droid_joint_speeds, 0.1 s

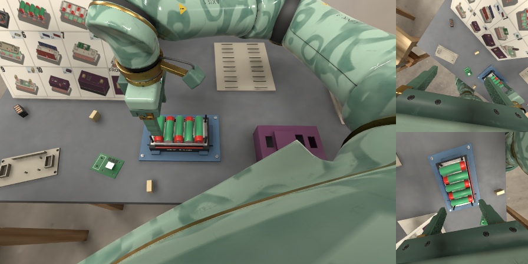R joints 80 25 -74 121 -147 133 164, 360 -66 123, 0 0 -100, -86 51 0, 76. L joints 125 33 -97 86 157 -124 97, 492 175 318, 0 0 -100, 0 -100 0, 110. Torso joints 355. Base. Head -29 62. Camera 117 -30 472, 41 -23 -88, -48 -88 0

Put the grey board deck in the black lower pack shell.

[0.00, -0.01, 0.00, -0.01, 0.00, 0.00, 0.00, 0.31, 0.00, 0.00, 0.00, 0.00, 0.00, 0.00, -0.01, 0.00, 0.000, -0.032, 0.019, -0.37, 0.00, 0.00]
